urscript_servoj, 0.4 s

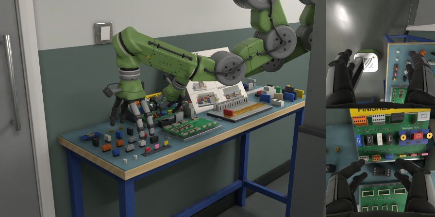R joints -47 0 51 40 128 81 -57, 541 128 75, 58 -4 -81, -6 -100 0, 69, tips 18 -43 146, 18 42 146, -18 42 146, -18 -42 146. L joints 58 -26 77 62 120 148 -121, 279 519 163, 0 0 -100, 100 -4 0, 126, tips 18 74 147, 18 -74 147, -18 -74 147, -18 74 147. Torso joints 824. Base. Camera -558 1181 545, 69 -66 -29, -69 -72 -1
servoj([-0.8165, -0.0062, 0.8898, 0.6974, 2.2333, 1.4174, -1.0020]) # right
rq_move(116) # right
set_thumb([0.018, -0.043, 0.146]) # right
set_index([0.018, 0.042, 0.146]) # right
set_middle([-0.018, 0.042, 0.146]) # right
set_ring([-0.018, -0.042, 0.146]) # right
servoj([1.0174, -0.4558, 1.3477, 1.0750, 2.0990, 2.5763, -2.1056]) # left
rq_move(0) # left
set_thumb([0.018, 0.074, 0.147]) # left
set_index([0.018, -0.074, 0.147]) # left
set_middle([-0.018, -0.074, 0.147]) # left
set_ring([-0.018, 0.074, 0.147]) # left
set_torso([0.824])
set_base([0.000, 0.000, 0.0000])

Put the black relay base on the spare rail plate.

servoj([-0.8158, -0.0554, 0.9014, 0.7314, 2.1689, 1.4524, -0.9214]) # right
rq_move(115) # right
servoj([1.0173, -0.4539, 1.3463, 1.0739, 2.0996, 2.5757, -2.1049]) # left
set_base([0.000, 0.000, 0.0001])
